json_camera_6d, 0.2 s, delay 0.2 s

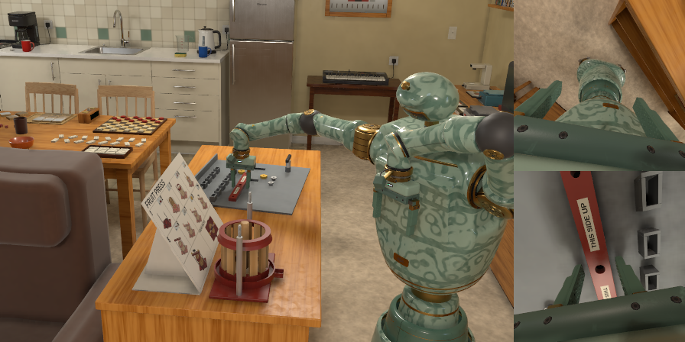R -65 55 2164, -3 94 35, -98 -10 18, 48. L 354 131 1405, -1 94 35, -52 -30 80, 110. Base. Camera 832, 2 -94 -35
{"right": {"position": [-0.065, 0.055, 2.164], "rotation": [-0.206, 0.336, -0.919, -0.978, -0.098, 0.184], "gripper": 0.048}, "left": {"position": [0.354, 0.131, 1.405], "rotation": [-0.855, 0.168, -0.490, -0.518, -0.304, 0.800], "gripper": 0.110}, "base": [0.000, 0.000, 0.000]}

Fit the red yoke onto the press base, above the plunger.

{"right": {"position": [-0.065, 0.059, 2.166], "rotation": [-0.215, 0.337, -0.916, -0.976, -0.099, 0.193], "gripper": 0.048}, "left": {"position": [0.354, 0.131, 1.404], "rotation": [-0.855, 0.169, -0.490, -0.518, -0.304, 0.800], "gripper": 0.110}, "base": [0.000, 0.000, 0.000]}
